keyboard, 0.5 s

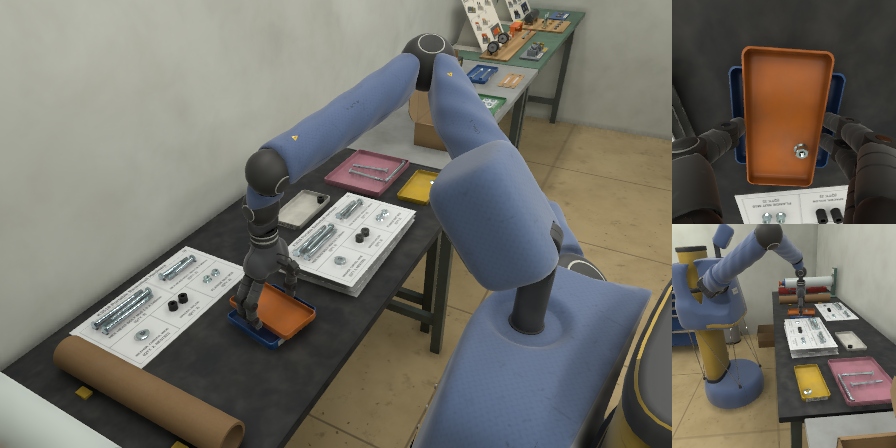R -167 837 938, -1 100 0, -64 -1 -77, 96, tips 0 -61 177, 15 58 178, -15 58 178. Base. Camera 881, -1 55 83, 100 2 0

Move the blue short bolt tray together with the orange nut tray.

> z20 thumb 0 -12 0 index 0 12 0 middle 0 12 0
